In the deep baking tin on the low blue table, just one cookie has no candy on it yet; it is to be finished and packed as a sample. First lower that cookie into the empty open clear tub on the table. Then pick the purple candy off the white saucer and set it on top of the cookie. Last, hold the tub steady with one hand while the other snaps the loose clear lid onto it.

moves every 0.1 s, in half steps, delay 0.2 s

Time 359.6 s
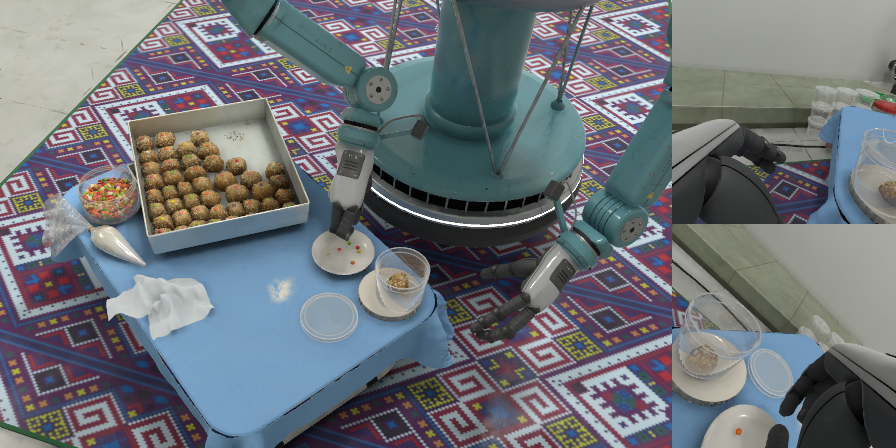C546 R512697436498600494471493405005t517531606i518558608m506543574e465603471 L561705408427565519525500597095t515508624i521398625m504398626e625613446

R535512507498472501500t500501500
R532520504497474500500i499503501m500500501e521506487
R531526502499478498500
R528530497500486500500
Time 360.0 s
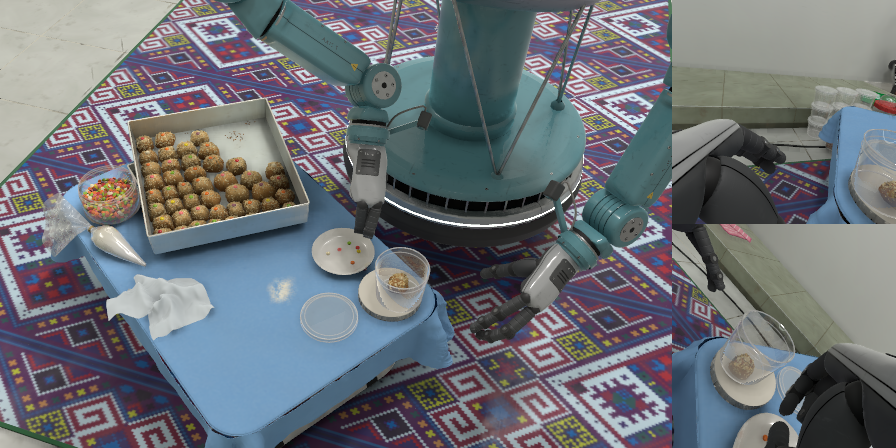C546 R519699438499600492491492401003t518534606i518559608m506543575e468604469 L560705408427565519525500597095t515508624i521398625m504398626e625613446

R523534498500492500500
R518534497
R515530497
R510520497
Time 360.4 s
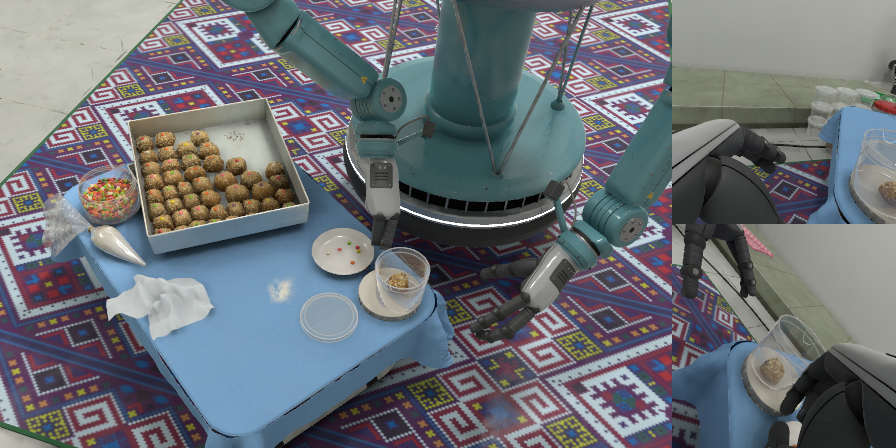C546 R524706437500600491499491400002t517534606i518559608m506543575e475607469 L560705408427565519525500597095t515508624i521398625m504398626e625613446

R506514498
R502510499
R502508499
R502510499
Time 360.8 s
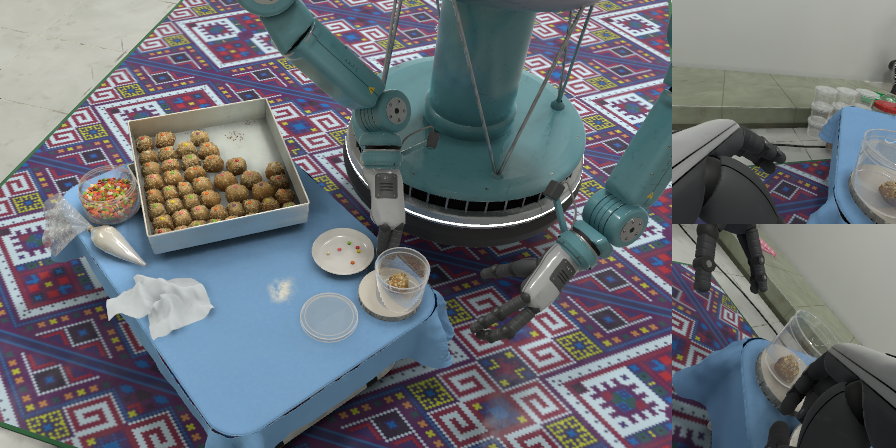C546 R526710437500600491499491400002t517534606i518559608m506543575e479609470 L561705408427565519525500597095t515508624i521398625m504398626e625613446

R500512500
R500512500
R500510500
R500510500
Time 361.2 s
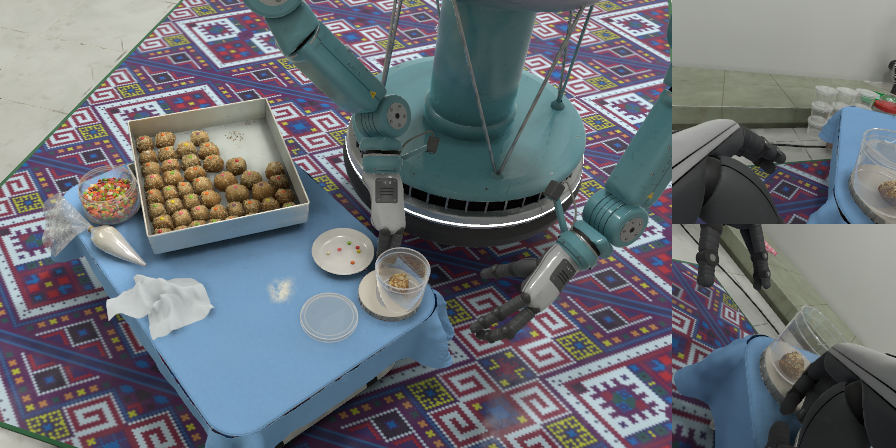C546 R526712437500600491499491400002t517534606i518559608m506543575e481609470 L561705408427565519525500597095t515508624i521398625m504398626e625613446

R500510500e507506512
Re504504512
hold
hold
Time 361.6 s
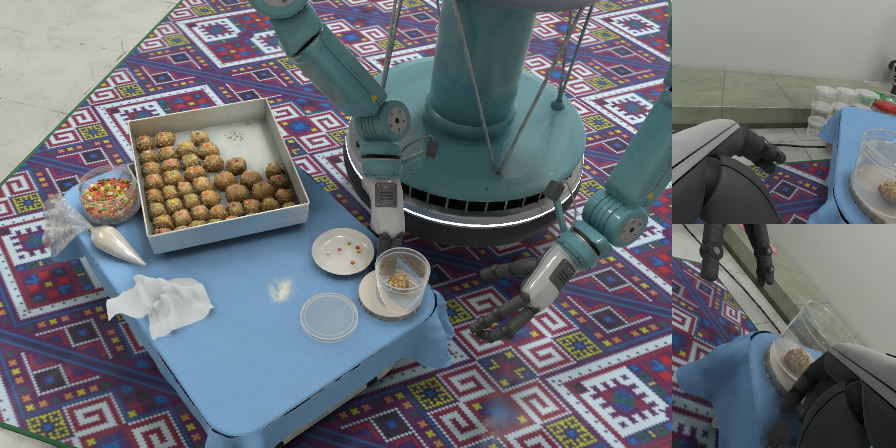C546 R526714437500600491499491400002t517534606i518559608m506543575e483610472 L561705408427565519525500597095t515508624i521398625m504398626e625613446

hold
R498500501
R496500501
R493500500
R490500500
R487500499
